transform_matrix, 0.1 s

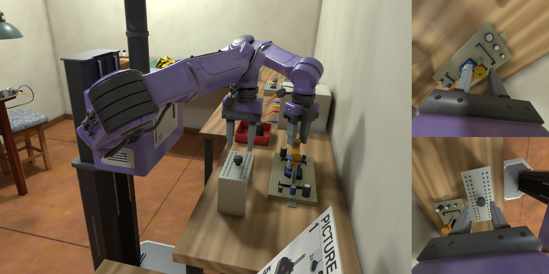R 387 -130 986, 0 -1 -100, -100 -1 1, 42. L 536 73 928, 0 0 -100, 78 62 0, 36. Base. Camera 492 -858 1329, -24 88 -41, 96 27 1
right matrix: 0.013 -1.000 -0.005 0.387 -1.000 -0.013 -0.006 -0.130 0.006 0.005 -1.000 0.986; gripper: 0.042
left matrix: -0.620 0.785 0.001 0.536 0.785 0.620 0.000 0.073 0.000 0.001 -1.000 0.928; gripper: 0.036
base: 0.000 0.000 0.000

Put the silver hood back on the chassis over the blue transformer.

right matrix: 0.011 -1.000 -0.005 0.387 -1.000 -0.011 -0.005 -0.130 0.005 0.005 -1.000 0.986
left matrix: -0.719 0.696 0.001 0.536 0.696 0.719 0.000 0.073 0.000 0.001 -1.000 0.928; gripper: 0.000
